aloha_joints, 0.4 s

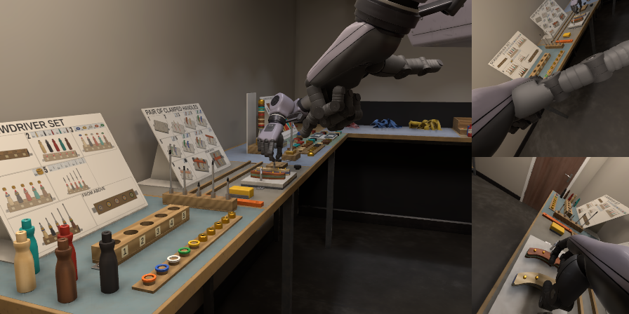R joints -19 61 45 -58 69 66, 259 -628 921, -5 1 -100, 65 76 -3, 18, tips 16 23 109, 23 69 110, 5 44 74, -11 40 66, -27 38 59. L joints 7 56 108 -102 87 138, 390 329 1122, -9 15 -99, -49 85 17, 76, tips 122 -1 32, 30 -143 97, 5 -40 64, -11 -38 59, -27 -36 55. Torso joints 763. Base. Camera 603 784 1196, -14 -97 -18, -99 14 0
[0.128, 0.975, 1.883, -1.779, 1.523, 2.406, 0.79, 0.122, -0.001, 0.032, 0.030, -0.143, 0.097, 0.005, -0.040, 0.064, -0.011, -0.038, 0.059, -0.027, -0.036, 0.055, -0.339, 1.071, 0.783, -1.012, 1.206, 1.143, 0.19, 0.016, 0.023, 0.109, 0.023, 0.069, 0.110, 0.005, 0.044, 0.074, -0.011, 0.040, 0.066, -0.027, 0.038, 0.059, 0.763, 0.000, 0.000, 0.000]

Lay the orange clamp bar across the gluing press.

[0.128, 0.975, 1.884, -1.780, 1.523, 2.406, 0.79, 0.122, -0.001, 0.032, 0.031, -0.143, 0.097, 0.005, -0.040, 0.064, -0.011, -0.037, 0.059, -0.027, -0.035, 0.055, -0.423, 1.125, 0.854, -0.924, 1.175, 1.161, 0.18, 0.016, 0.023, 0.109, 0.023, 0.069, 0.110, 0.005, 0.044, 0.074, -0.012, 0.040, 0.066, -0.027, 0.038, 0.059, 0.763, 0.000, 0.000, 0.000]
